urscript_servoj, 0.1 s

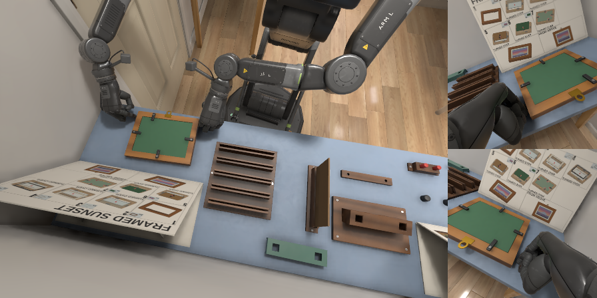R joints 35 61 -45 67 104 -45 -27, 495 -436 777, -8 30 -95, 97 23 -1, 0, tips 21 44 80, 17 48 125, 6 44 74, -10 40 66, -22 39 60. L joints 54 -9 -89 74 12 -77 109, 439 -195 777, 6 -30 -95, -98 -22 0, 0, tips 21 -44 80, 17 -48 124, 6 -44 74, -10 -40 67, -23 -39 60. Torso joints 309. Base. Camera 735 -5 1446, -33 -12 -94, -35 94 1
servoj([0.6035, 1.0681, -0.7897, 1.1723, 1.8157, -0.7773, -0.4660]) # right
rq_move(255) # right
set_thumb([0.021, 0.044, 0.080]) # right
set_index([0.017, 0.048, 0.125]) # right
set_middle([0.006, 0.044, 0.074]) # right
set_ring([-0.010, 0.040, 0.066]) # right
set_little([-0.022, 0.039, 0.060]) # right
servoj([0.9403, -0.1484, -1.5594, 1.2927, 0.2174, -1.3357, 1.9001]) # left
rq_move(255) # left
set_thumb([0.021, -0.044, 0.080]) # left
set_index([0.017, -0.048, 0.124]) # left
set_middle([0.006, -0.044, 0.074]) # left
set_ring([-0.010, -0.040, 0.067]) # left
set_little([-0.023, -0.039, 0.060]) # left
set_torso([0.309])
set_base([0.000, 0.000, 0.0000])

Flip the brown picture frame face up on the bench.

servoj([0.6007, 1.0704, -0.7904, 1.1791, 1.8140, -0.7737, -0.4610]) # right
set_index([0.016, 0.049, 0.125]) # right
set_middle([0.006, 0.043, 0.074]) # right
set_ring([-0.010, 0.040, 0.067]) # right
servoj([0.9409, -0.1514, -1.5587, 1.2867, 0.2180, -1.3331, 1.8987]) # left
set_thumb([0.022, -0.044, 0.081]) # left
set_index([0.017, -0.049, 0.125]) # left
set_base([0.000, 0.000, 0.0002])
